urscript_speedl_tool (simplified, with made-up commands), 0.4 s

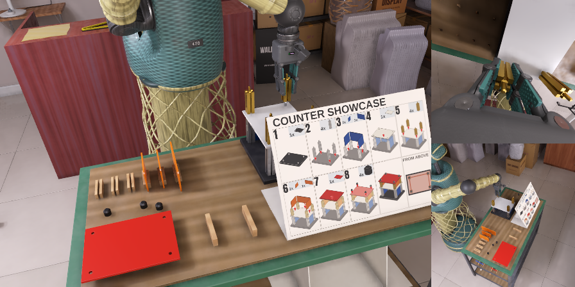R 184 508 1046, 0 100 0, -97 0 -24, 22. Camera 1491, -4 56 83, 100 8 0

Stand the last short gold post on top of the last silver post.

speedl(in_tool([-0.002, 0.001, 0.021, 0.00, 0.00, 0.00]), a=5)
rq_move(226)
